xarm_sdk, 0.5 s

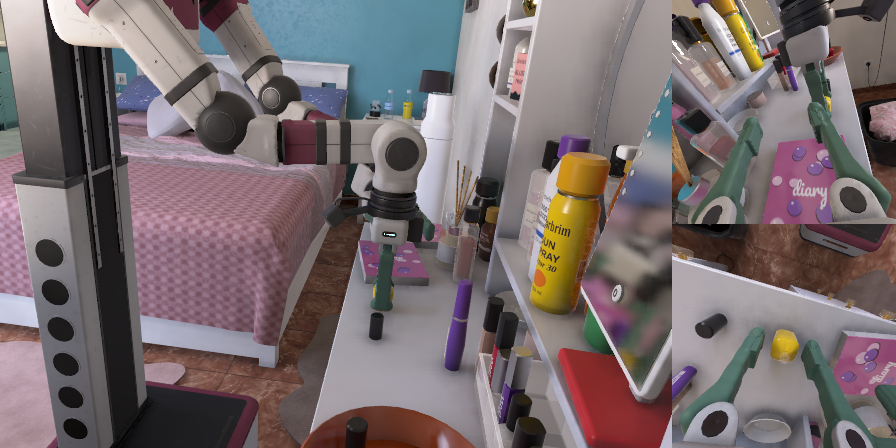R 500 -198 30, 0 0 -100, -1 100 0, 48. L 527 -85 82, 36 -92 -14, -93 -35 -10, 58. Camera 503 -870 375, -11 93 -35, 99 14 6
right.set_servo_cartesian([500.0, -198.5, 30.3, 179.8, -0.2, -179.6])
right.set_gripper_position(409)
left.set_servo_cartesian([527.2, -85.5, 81.6, -143.3, -79.9, -105.7])
left.set_gripper_position(497)

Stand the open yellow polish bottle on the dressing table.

right.set_servo_cartesian([497.9, -199.7, 64.2, 180.2, 0.4, -179.6])
left.set_servo_cartesian([510.8, -63.6, 92.7, -143.1, -79.9, -105.9])
